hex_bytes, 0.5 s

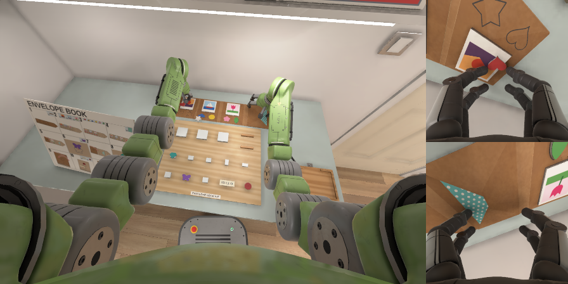R 244 657 578, -2 89 45, -89 -22 40, 87, tips 18 -51 147, 18 51 146, -18 51 146, -18 -51 147. L -174 666 647, -13 95 29, -92 0 -40, 31, tips 19 23 146, 18 -24 146, -18 -23 146, -18 23 146. Base. Head 0 60. Camera 691, 0 87 50, 100 0 0

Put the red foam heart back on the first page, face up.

8008008008008008004BD8008008008008008008008008008008008008087FD804800800800E1680079080080084F80080086580080079E800800800800800800
